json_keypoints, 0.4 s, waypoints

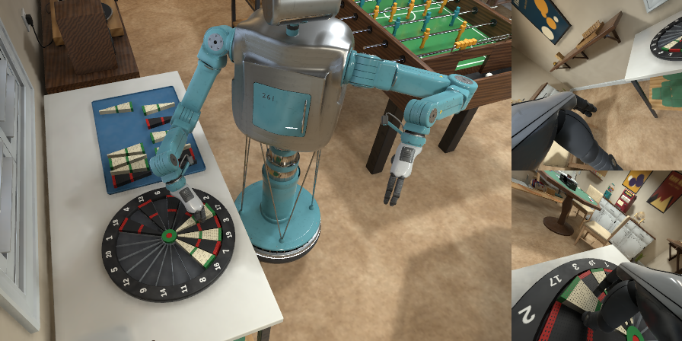R 499 -163 45, -10 6 -99, 54 84 0, 20, tips 15 22 124, 16 69 125, 7 45 63. L 353 399 271, 0 0 -100, -100 0 0, 96, tips 15 12 123, 21 -106 124, 4 -106 125. Base. Camera 1184 243 1149, -64 -20 -74, -32 95 3
{"right": {"points": [510.4, -170.0, 164.6, 487.8, -179.7, 45.4, 509.3, -146.4, 45.3], "thumb": [14.6, 22.4, 124.1], "index": [15.6, 68.6, 125.2], "middle": [6.8, 45.5, 62.6]}, "left": {"points": [352.6, 399.3, 391.2, 294.7, 399.3, 271.2, 410.7, 399.2, 271.2], "thumb": [15.1, 12.0, 123.1], "index": [21.2, -105.7, 124.2], "middle": [4.1, -106.2, 125.3]}, "base": [0.0, 0.0, 0.000]}

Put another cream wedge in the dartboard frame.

{"right": {"points": [510.5, -169.9, 170.5, 487.3, -180.7, 51.4, 509.8, -145.6, 51.1], "thumb": [14.8, 22.2, 124.0], "index": [15.6, 71.6, 125.2], "middle": [6.8, 45.6, 62.6]}, "left": {"points": [352.9, 399.2, 391.1, 294.8, 399.3, 271.1, 410.8, 399.2, 271.1]}}
